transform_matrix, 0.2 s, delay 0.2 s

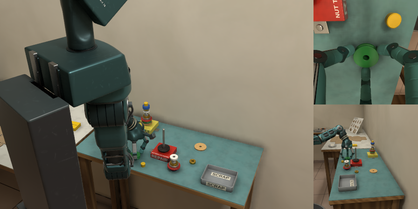R 391 297 20, 0 0 -100, -99 17 0, 45, tips 0 -30 152, 27 16 152, -27 16 152. Base. Camera -330 -638 949, 59 64 -50, 73 -68 -2
matrix: -0.171 -0.985 -0.005 0.391 -0.985 0.171 -0.003 0.297 0.003 0.004 -1.000 0.020; gripper: 0.045; thumb: 0.000 -0.030 0.152; index: 0.027 0.016 0.152; middle: -0.027 0.016 0.152
base: 0.000 0.000 0.000

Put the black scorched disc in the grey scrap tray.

matrix: -0.204 -0.979 -0.004 0.397 -0.979 0.204 -0.002 0.293 0.002 0.004 -1.000 0.080; gripper: 0.065; thumb: 0.000 -0.041 0.152; index: 0.036 0.021 0.152; middle: -0.034 0.020 0.152
